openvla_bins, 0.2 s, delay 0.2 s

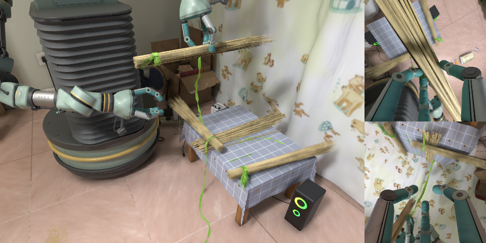R -83 -50 780, 90 4 42, -29 -67 68, 36, tips 0 -26 147, 22 13 147, -22 13 147. L 66 -225 702, 26 89 38, 45 24 -86, 28, tips 0 41 147, 8 -9 147, -8 -9 147. Camera 834, -2 -83 -56

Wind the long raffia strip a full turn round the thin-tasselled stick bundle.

138 128 135 120 128 119 65 128 128 128 128 128 128 128 128 128 121 122 126 128 128 128 24 128 128 128 128 128 128 128 128 128
